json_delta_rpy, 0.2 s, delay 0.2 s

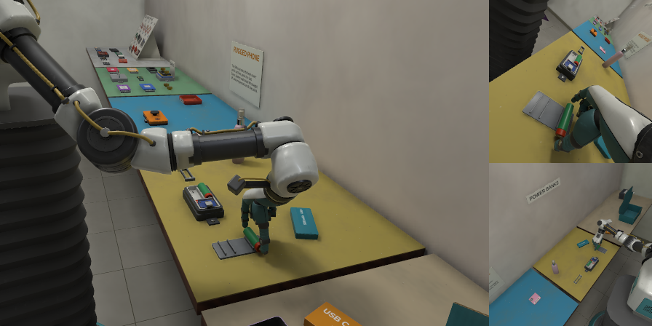R 428 -466 912, 0 0 -100, 15 99 0, 59, tips 15 -3 125, 15 97 126, 6 44 75, -10 40 66, -22 39 60. Base. Camera 5 -1065 1381, 50 78 -39, 85 -52 6

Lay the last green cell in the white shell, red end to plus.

{"arm": {"grip": 0.49, "thumb": {"thumb_x": 0.0, "thumb_y": 1.5, "thumb_z": 0.0}, "index": {"index_x": 0.0, "index_y": -2.6, "index_z": 0.0}}}
